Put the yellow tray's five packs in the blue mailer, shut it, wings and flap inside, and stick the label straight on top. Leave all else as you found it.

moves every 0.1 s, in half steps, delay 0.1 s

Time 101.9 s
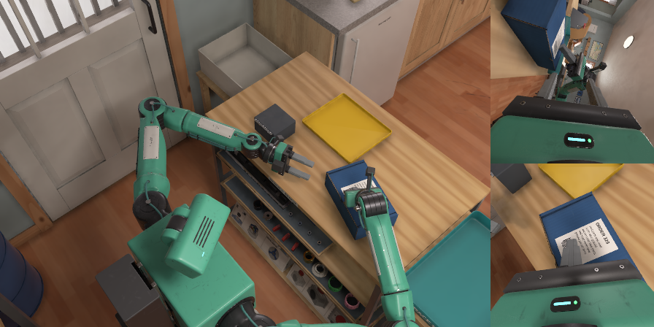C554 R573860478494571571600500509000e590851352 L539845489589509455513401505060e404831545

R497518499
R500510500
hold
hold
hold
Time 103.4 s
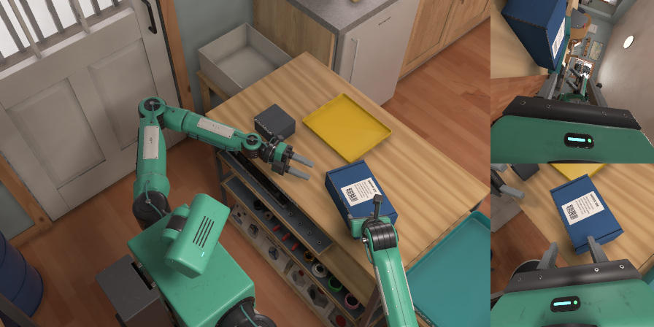C554 R575844440494571570600499509060e587843318 L540846489589509455513401505060e404831545

R506472422
R504480440
R501490468
hold
R500498500
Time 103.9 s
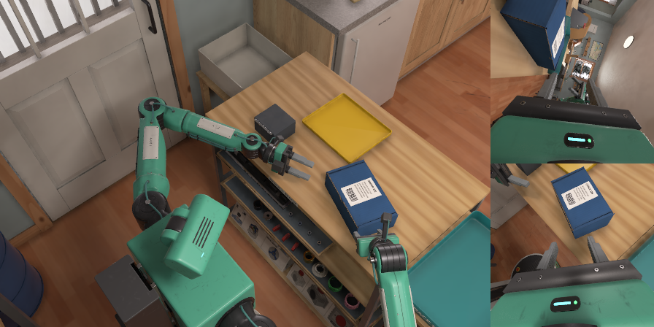C554 R576841429494571570600500509060e582841306 L540845489589510455513401505060e404831545

hold
hold
R497498499
hold
hold
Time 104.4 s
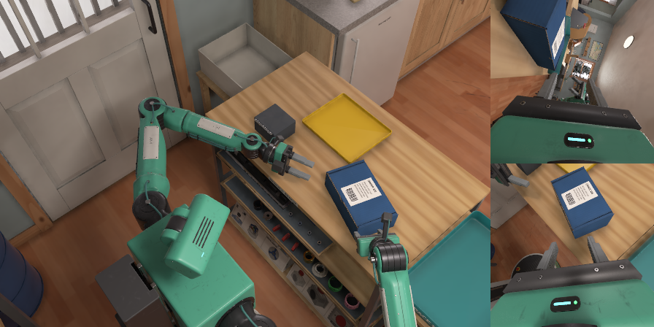C554 R577841429494571570600500509060e582841306 L540846489589510455513401505060e404831545

hold
hold
hold
hold
hold
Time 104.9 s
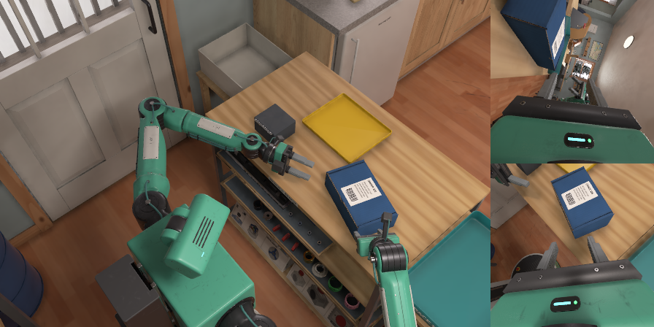C554 R577841429494571570600500509060e582841306 L540846489589510455513401505060e404831545

done
